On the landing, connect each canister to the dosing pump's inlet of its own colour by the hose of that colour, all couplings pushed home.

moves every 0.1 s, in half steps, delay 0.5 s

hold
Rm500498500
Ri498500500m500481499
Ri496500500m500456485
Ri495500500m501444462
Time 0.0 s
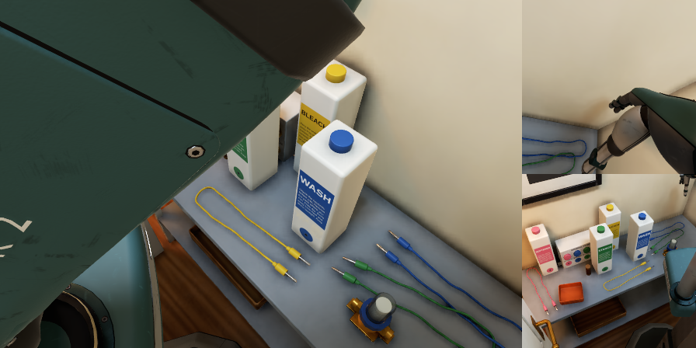C553 R599599301500600499596500527096t515488623i521606624m504606625e507490273

Rm502457456
Ri498500500m502481468
hold
Rm501498493
Rt500501500i499499500m500500495
R485498507500498500500t500511501i499489501
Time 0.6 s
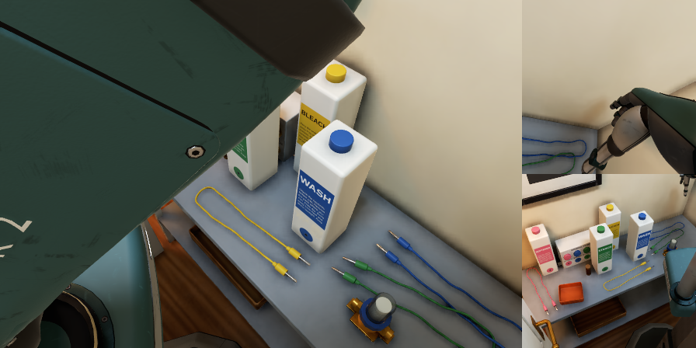C553 R599599301500600499596500527076t515488623i517605624m505554601e507490273

R466492517499494498500t500514501
R437486531499488498500t500514499i500485496
R409482544496482498500t500512493i500487489
R393478555496478498500t500513486i501486483
R384476560498476497500t500511485i501489487
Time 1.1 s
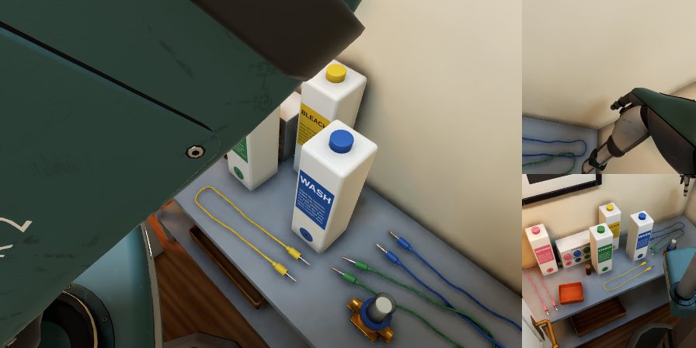C553 R599599301500600499596500527070t515489623i515604624m506543575e507490273

R380476561498474497500t501511488i501492493
R378476562496472498500t501505494i501497498
R379476564497470499500t500504497i500499499
R378476565499468498500t500505499i500496499m500500499
R376474566499468498500t500501500i500499500m500500499
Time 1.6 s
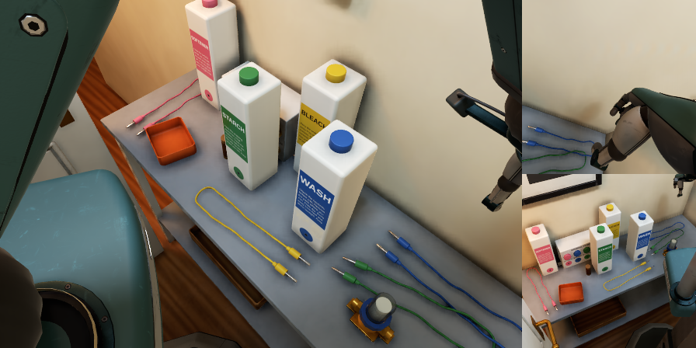C553 R578595312503600497591498541034t516512615i516579612m506544575e496481275

R378474565499466498500t500505499i501493498m500500498
R376476566498464497500t500498500i500499500m500500501
R376476566499462498500t500499500i500501500m500500501
R376476566499462498500
R376476566499460498500
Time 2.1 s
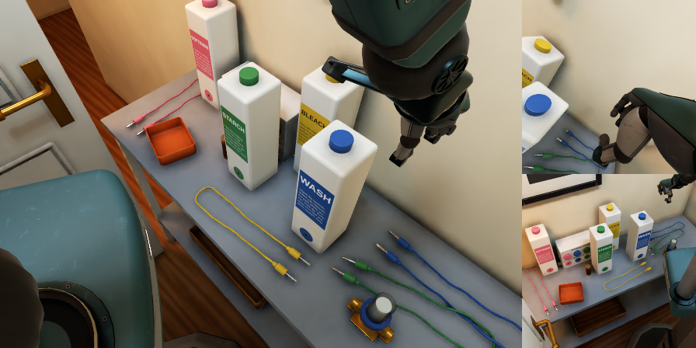C553 R548589327508600497577496564022t516521606i517573607m506544574e477472275

R373476565501460497500
R373474565501458497500
R373474565501460497500
R371476566501458497500
R379478559501462497500
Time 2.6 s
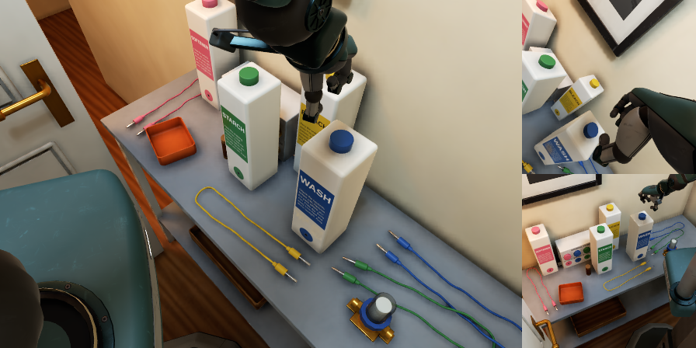C553 R517582342512599498552495585022t516521606i517572607m506544574e461467271

R390478554502466499500
R404480547502472499500
R420486538502476499500
R439490530502482499500
R453492523500488500500
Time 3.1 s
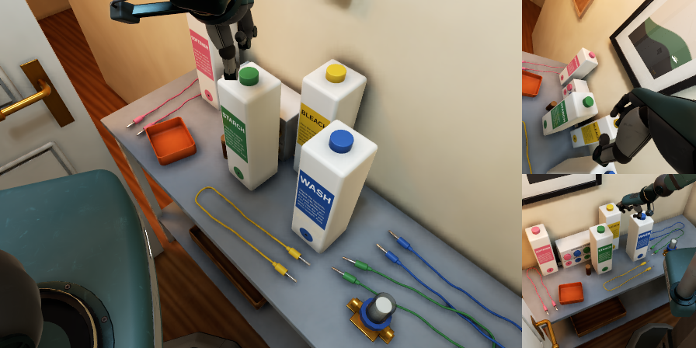C553 R486576358516599503517494598022t516521606i517573607m506544574e454466267

R468494513500492500500
hold
hold
hold
hold
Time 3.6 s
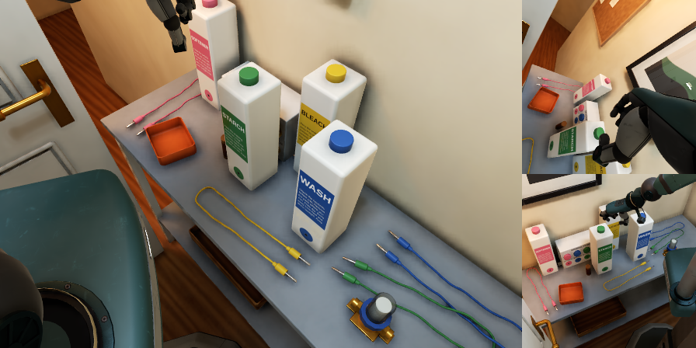C553 R467572368517598507495493600022t516521606i517573607m506544574e452466268

hold
R500506500e500506500
R500516500e500516500
R500526500e500528500
R500536500e500536500
R500546500e500542504
R500552500e502544506
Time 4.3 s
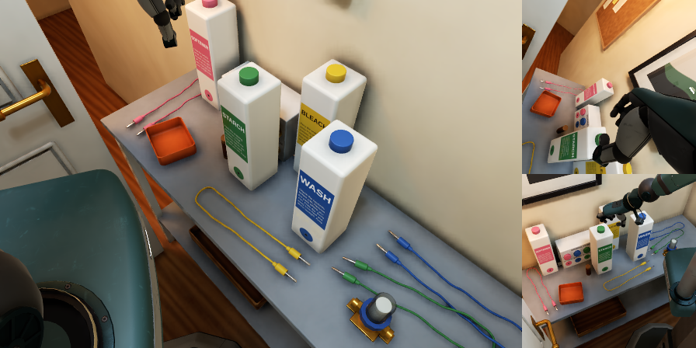C553 R464571370517598508493493600022t516521606i517573607m506544574e451466268

R500550500e500544504
R500544500e500544500
R500544500e500544500
R500544500e500544500
R500544500e500544500
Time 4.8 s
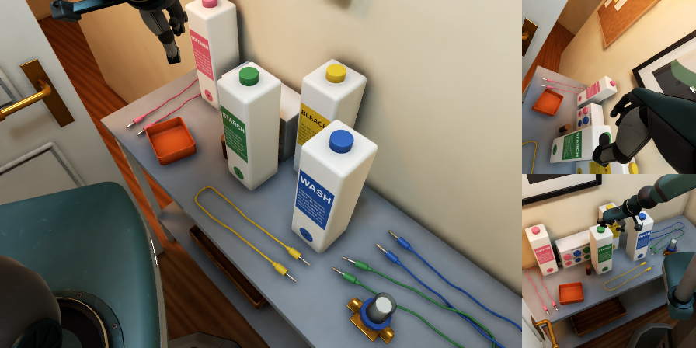C553 R464579370517598508493493600022t516521606i517573607m506544574e451473269

R500540500e499542498
R500542500e500542500
R500540500e499542498
R500542500e499542498
R500542500e499542498
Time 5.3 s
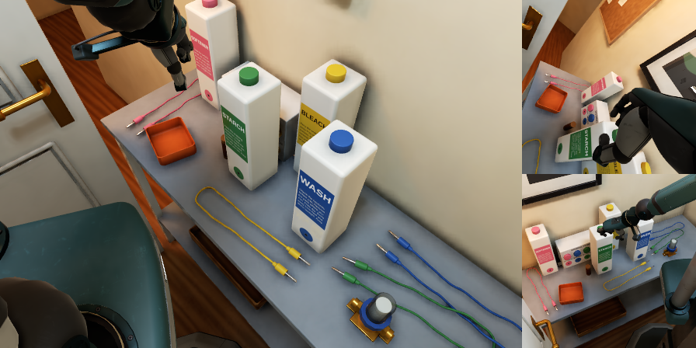C553 R464592370517598508493493600022t516521606i517573607m506544574e451485270

R499542498e500542500
R499542498e500542500
R500540500e499542498
R500542500e500544500
R502542499e500544500
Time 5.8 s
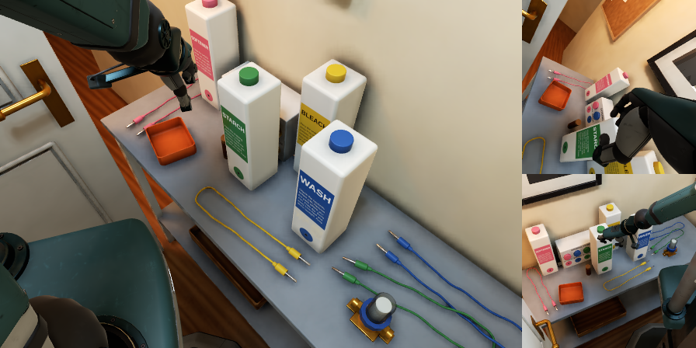C553 R464603370517598508493493600022t516521606i517573607m506544574e451497270

R502544499e500542500
R500540500e499542498
R500534500e498542494
R500522500e499534491
R500512500e498518494
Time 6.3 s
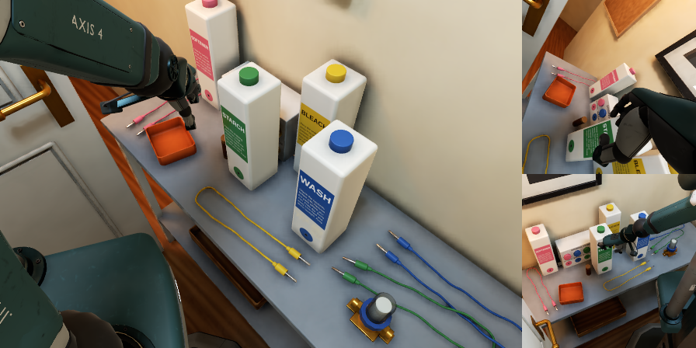C553 R464614370517598508493493600022t516521606i517573607m506544574e451508270

hold
hold
R503504498t500499500i500502500
R515514490494496494500t499491507i498512511
R532528479487490487500t499486515i498521519
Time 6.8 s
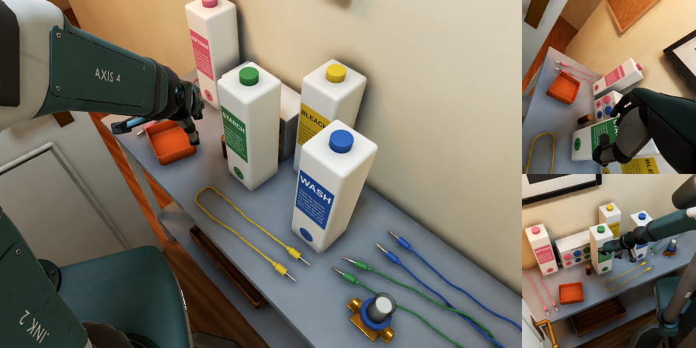C553 R464624370517598508493493600022t516521606i517573607m506544574e451519269

R553548468480484480500t500481517
R570562457472478475500t502486511
R583570451469474475500t501492504
R590574451468470476500t499497501
R595576460465470480500t499499500
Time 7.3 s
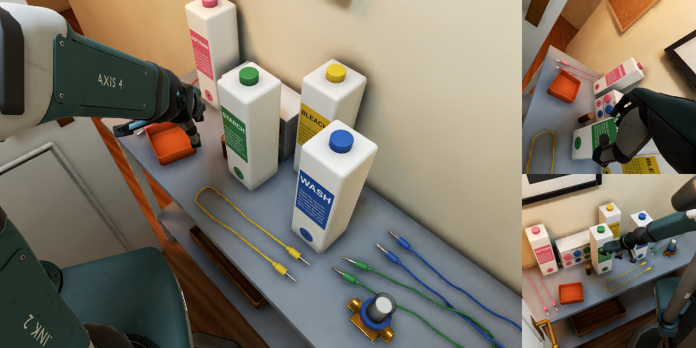C553 R465625369518598507492495600026t516519608i516576610m506544574e451519269

R599576465465468482500t499500500
R595572460471462481500
R583562449480454477500i500500499
R561546437493452471500
R541534431502452466500
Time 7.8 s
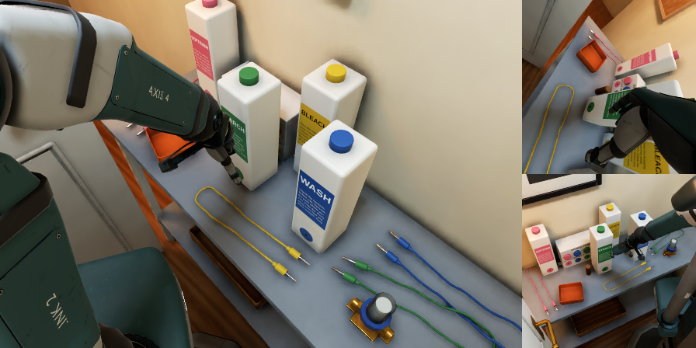C553 R484641358539592490473522594054t517500624i515594626m506544574e456522279

R532532432505454463500
R529540438505460463500
R530554457504470469500
R530562476501480476500
R523556492499490487500
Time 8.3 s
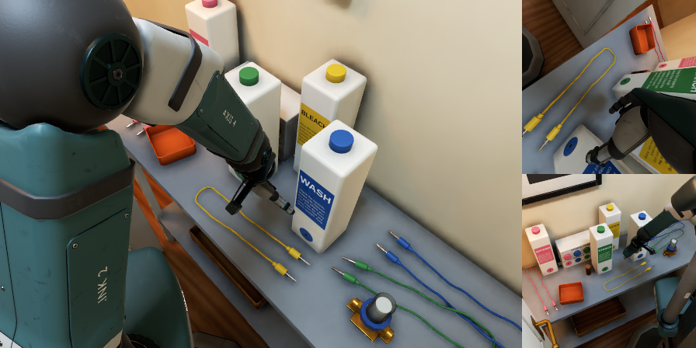C553 R506658346561579489450548572054t515500624i515594625m506544574e468527291

R514542500500496496500
R507522503
hold
hold
R499500498500500500500
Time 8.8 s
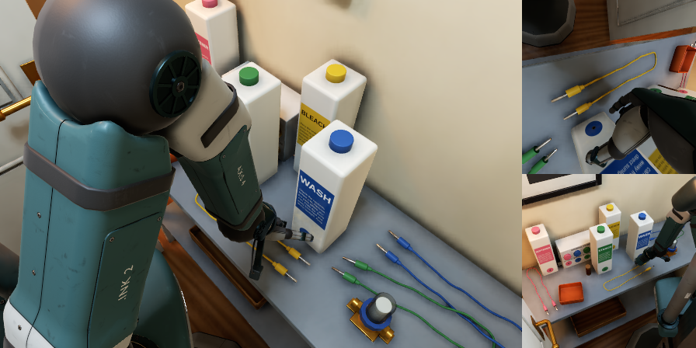C553 R514669334580558514446562557054t515500624i515594625m506544574e477533297

R500500500
R506500506
R513500513
R522500519500502500500
R529500527498502501500
R534498535498504501500t499500500
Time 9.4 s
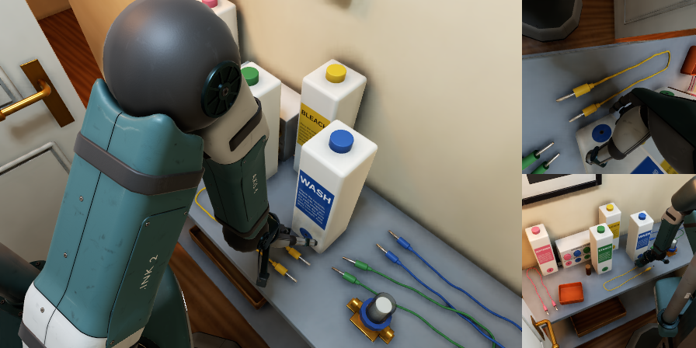C553 R516675334581556515446563556054t515500624i515594625m506544574e481538302

R544498546499504503500t496500500
R548498548499504503500
R548498548498502501500t492500500i497499501
R546500546498502501500t491501500
R548500548500502500500t490501500
